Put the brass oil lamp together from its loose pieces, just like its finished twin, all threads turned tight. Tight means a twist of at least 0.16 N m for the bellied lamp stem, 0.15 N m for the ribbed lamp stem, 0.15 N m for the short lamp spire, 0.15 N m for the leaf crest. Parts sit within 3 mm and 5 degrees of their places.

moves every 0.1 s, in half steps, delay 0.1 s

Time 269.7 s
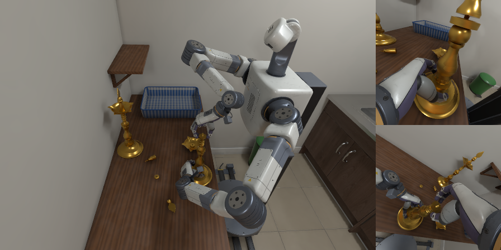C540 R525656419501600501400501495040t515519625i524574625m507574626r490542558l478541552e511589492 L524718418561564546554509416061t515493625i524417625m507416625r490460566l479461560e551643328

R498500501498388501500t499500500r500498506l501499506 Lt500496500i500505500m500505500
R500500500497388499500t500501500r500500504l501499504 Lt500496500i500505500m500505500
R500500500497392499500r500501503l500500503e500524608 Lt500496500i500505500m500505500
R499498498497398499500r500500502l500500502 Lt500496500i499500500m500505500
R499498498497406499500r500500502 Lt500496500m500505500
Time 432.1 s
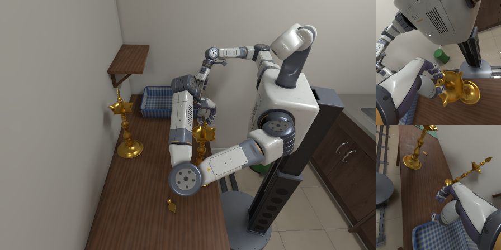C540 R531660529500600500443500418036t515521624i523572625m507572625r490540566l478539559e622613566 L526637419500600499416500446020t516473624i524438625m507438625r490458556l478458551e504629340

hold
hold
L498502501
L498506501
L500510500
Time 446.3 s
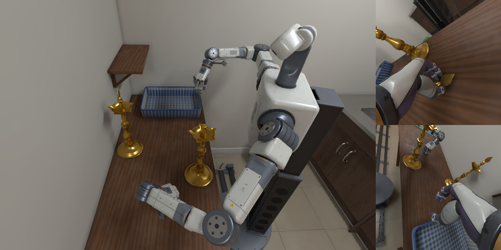C540 R531660529500600500443500418036t515521624i523572625m507572625r490540566l478539559e621613566 L490727375494599510414500449021t515473624i524434626m506441626r490460566l478460559e533656317

Lt501482496i499509498m500504498r500500497l501500497
Lt501485496i499507498
Li499508498m500506497r500500497
Lt502486496m499507497r500500497l501499498
Li499508498l501499498
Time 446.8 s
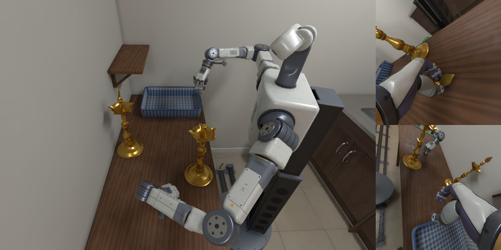C540 R531660529500600500443500418036t515521624i523572625m507572625r490540566l478539559e621613566 L490727375494599510414500449017t514470624i524435626m507440625r490460562l479460556e533656317

Lr500500497l500499498
L500498500t502485496m500507497r500499497l500500498
L500492500l500500498
L500480500t502484495i499509497r500499497l500499498
L501458502498498496500
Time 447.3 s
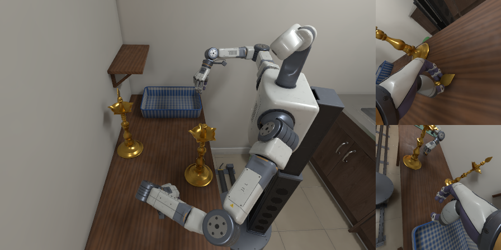C540 R531660529500600500443500418036t515521624i523572625m507572625r490540566l478539559e621613566 L490725375494599510414500449017t514470624i524435626m507440625r490459558l479459552e533656317

R500500500 L502438504498494490500m499508496r500499498l500499499
L505414506494486478500t502483494
L509400509493478466500r500499499l500500499
L510390513490470456500t503482495r499499499
L513386514488466450500
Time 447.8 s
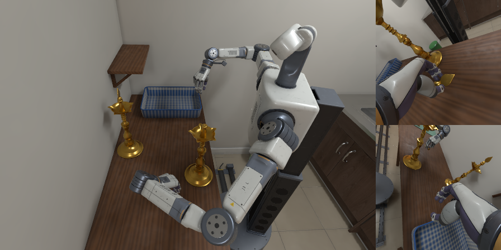C540 R531660529500600500443500418036t515521624i523572625m507572625r490540566l478539559e621613566 L493702376516599506425516436017t514470624i524436625m506441625r490458556l478458551e530651316

L513384514487466449500e478476506
L514384511486466447500e483474501
L514386511486466447500e489476496
L514386511488466446500e496478491
L514388511489466448500e502476486
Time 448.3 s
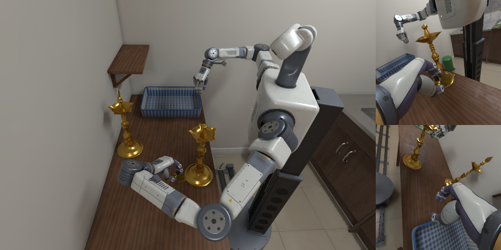C540 R531660529500600500443500418036t515521624i523572625m507572625r490540566l478539559e621613566 L498671380557582506460534415017t515470625i524435625m506441625r489457556l478458551e526644316

L516388510487466449500e509476481
L520390515486464447500e514472473
L524402524486466447500e521474470
L531420543488466446500e526478470
L541438563488464446500
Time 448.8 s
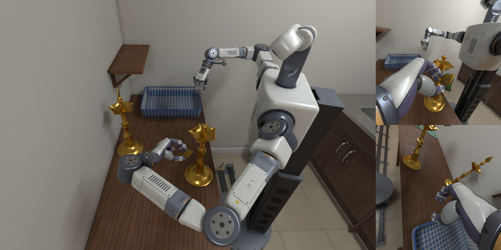C540 R531660529500600500443500418036t515521624i523572625m507572625r490540566l478539559e621613566 L504645385583553518500533405017t515470625i524436625m506441625r489457556l478458551e529639311

L549454581488464446500
L554462592486464447500
L559468596486464447500e532512483
L557472593488466450500e532528489
L551482580491470458500e529534495
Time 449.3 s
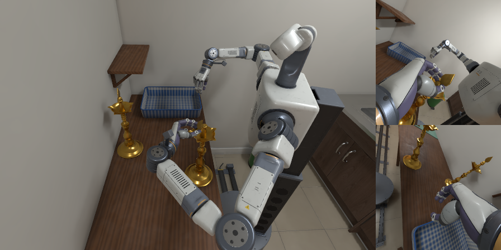C540 R531660529500600500443500418036t515521624i523572625m507572625r490540566l478539559e621613566 L519632410589511544544508410017t515470625i524435625m506441625r489457556l478458551e538639304

L538494562493476466500e522530499
L521510536495486480500e515526499
L510520517498494492500e509522505
L503518505499498498500e508518503
L500512500e507514501
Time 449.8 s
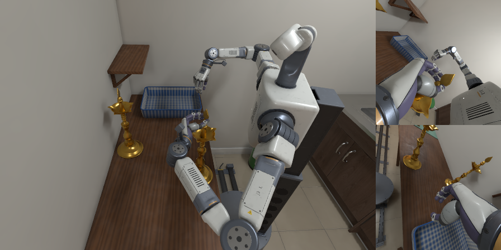C540 R530660529500600500443500418036t515521624i523572625m507572625r490540566l478539559e621613566 L524633419584498554554497416017t515470625i524435625m506441625r489457556l478458551e542645305

Le504508500
hold
hold
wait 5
L501502502503500501500
L499506503504500503500t502482494m500507497r500499500e505520506
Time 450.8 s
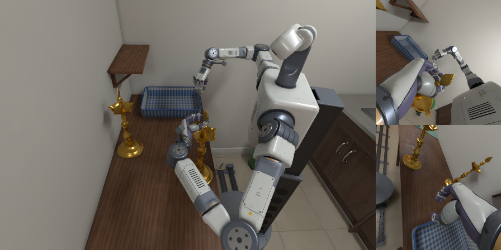C540 R531660529500600500443500418036t515521624i523572625m507572625r490540566l478539559e621613566 L524634419584499554554497416017t515470625i524435625m506441625r489457556l478458551e542647305

L499510503e508526507
L500510500e508522507
L500510500502500499500e507518506
L500508500e506514504
L500500500
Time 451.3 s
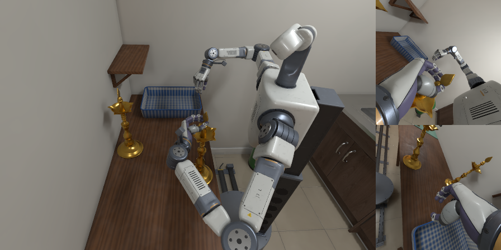C540 R531660529500600500443500418036t515521624i523572625m507572625r490540566l478539559e621613566 L524636419584498554554499416017t515469624i524435625m507440625r490457556l478458551e544651307

hold
hold
hold
hold
hold
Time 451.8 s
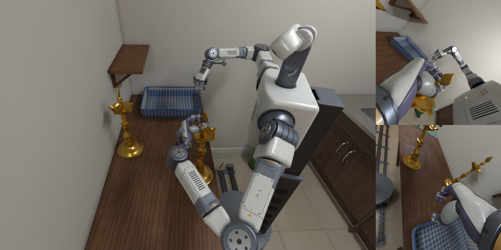C540 R531660529500600500443500418036t515521624i523572625m507572625r490540566l478539559e621613566 L524636419584498554554499416017t515469624i524435625m507440625r490457556l478458551e544652307

L500500500496500500500
L500502500493500499500
L500502500492500497500
L500504500495500494500
L500504500498500492500
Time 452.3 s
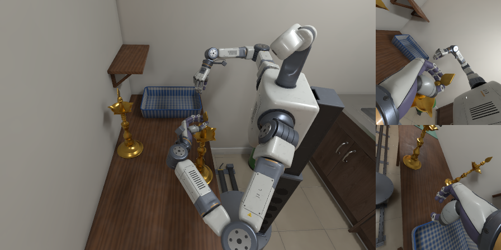C540 R531660529500600500443500418036t515521624i523572625m507572625r490540566l478539559e621613566 L524636419584499554554495416017t515469624i524435625m507440625r490457556l478458551e543651306

L500504500504500494500
L500504500507500497500e511524506
L499504498510500498500t499483495m499508497e514532511
L500504500509500500500e514532511
L500502500508498503500
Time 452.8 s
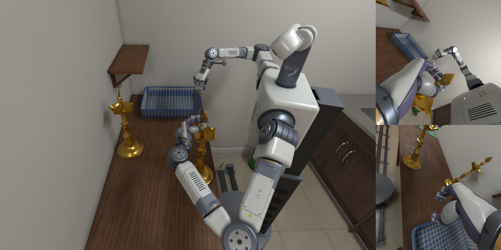C540 R531660529500600500443500418036t515521624i523572625m507572625r490540566l478539559e621613566 L524636419584493554554496416017t516469624i524435625m507440625r490457556l478458551e545655308

L500502500507500506500e510528513
L500502500507500506500
L500502500505500506500
R498500501 L500502500502500508500
L500502500500500509500
